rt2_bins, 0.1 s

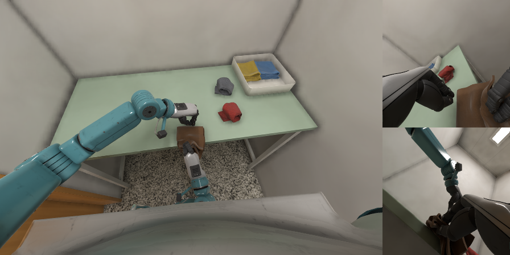R 371 -5 827, 90 14 -41, 40 7 91, 5, tips 16 31 125, 21 50 126, 9 51 126. L 452 -36 878, 8 -20 -98, -36 91 -22, 0, tips 13 -40 123, 22 -48 125, 4 -49 125. Base. Head -5 58. Camera 136 -6 1350, 53 -5 -85, -9 -100 0

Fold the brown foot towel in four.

0 128 128 128 128 128 128 255 128 128 128 128 128 128 128 128 128 127 125 123 130 127 126 255 128 128 128 128 128 128 128 128 128 128 128 128 128 128
